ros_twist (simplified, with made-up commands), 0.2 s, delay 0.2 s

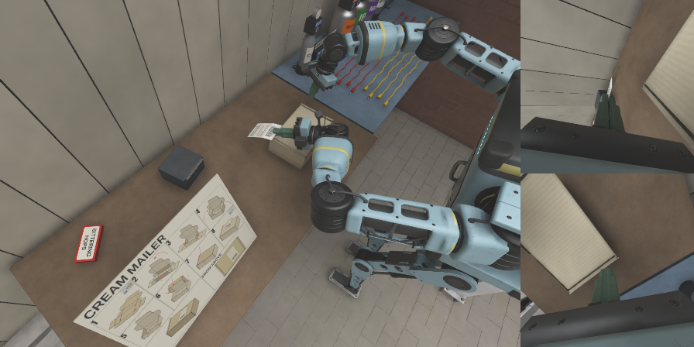R 651 -99 151, 11 6 -99, 94 -34 8, 0. L 639 154 156, 90 32 -31, -29 -9 -95, 0. Base. Camera 356 690 858, 27 -44 -86, -78 -62 7

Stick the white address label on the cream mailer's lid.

right_twist: {linear: {x: 0.000, y: 0.000, z: 0.000}, angular: {x: 0.00, y: 0.00, z: 0.00}}
right_gripper: {position: 0.000}
left_twist: {linear: {x: -0.084, y: -0.214, z: 0.001}, angular: {x: -0.03, y: 0.04, z: -0.08}}
left_gripper: {position: 0.000}
cmd_vel: {linear: {x: 0.000, y: 0.000}, angular: {z: 0.00}}
